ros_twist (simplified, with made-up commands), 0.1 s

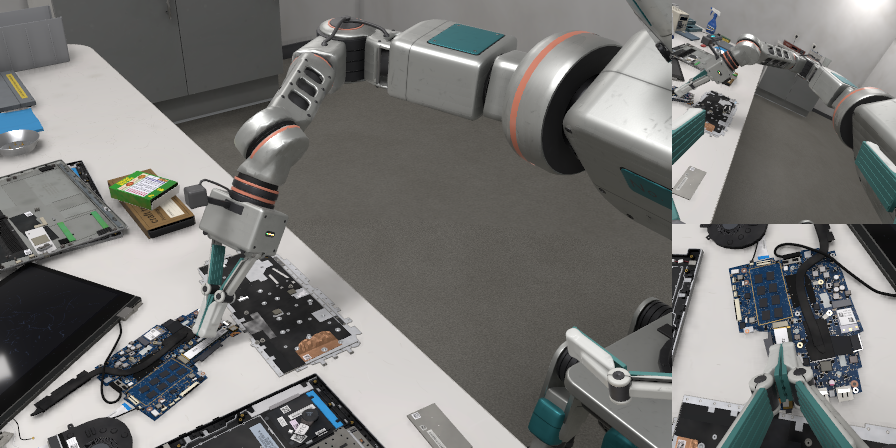R 747 -344 33, 54 18 -82, 32 -95 0, 0. L 505 107 274, -8 -99 -7, -96 6 27, 144. Camera 989 398 662, -44 -73 -53, -85 53 -2

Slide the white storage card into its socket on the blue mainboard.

right_twist: {linear: {x: 0.010, y: 0.002, z: -0.018}, angular: {x: 0.00, y: 0.00, z: 0.00}}
right_gripper: {position: 0.000}
left_twist: {linear: {x: 0.000, y: 0.001, z: 0.000}, angular: {x: 0.00, y: 0.00, z: 0.00}}
left_gripper: {position: 0.144}
